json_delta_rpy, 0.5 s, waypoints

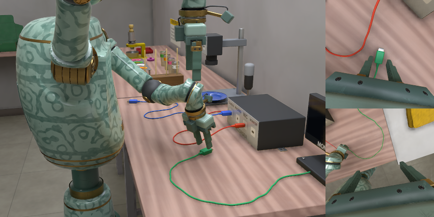R 350 -322 370, 0 0 -100, 0 -100 0, 110. L 430 -48 44, 25 18 -95, 58 -82 0, 38. Base. Camera 213 -1271 591, 6 95 -32, 100 -7 -2

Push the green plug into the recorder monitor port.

{"right": {"position": {"x": 0.1, "y": 0.2, "z": 0.0}}, "left": {"position": {"x": 3.5, "y": 3.2, "z": -27.0}}, "base": {"forward": 0.1, "left": 0.0, "turn_left": 0.0}}
